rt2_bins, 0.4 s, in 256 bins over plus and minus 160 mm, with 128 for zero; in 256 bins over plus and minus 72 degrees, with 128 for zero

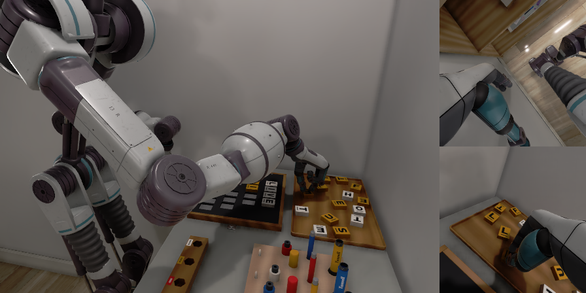R 692 146 859, -2 11 -99, 97 24 1, 0, tips 21 44 154, 24 73 156, 9 55 84. L 61 233 768, -77 10 -63, -63 -2 78, 119, tips 21 14 152, 30 -130 154, 6 -130 154. Base. Camera 603 -848 1374, -20 91 -36, 98 22 1

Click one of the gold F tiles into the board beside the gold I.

0 127 128 146 128 128 129 255 128 128 128 128 128 128 128 129 125 128 128 128 128 128 128 0 128 128 128 128 128 128 128 128 128 128 128 128
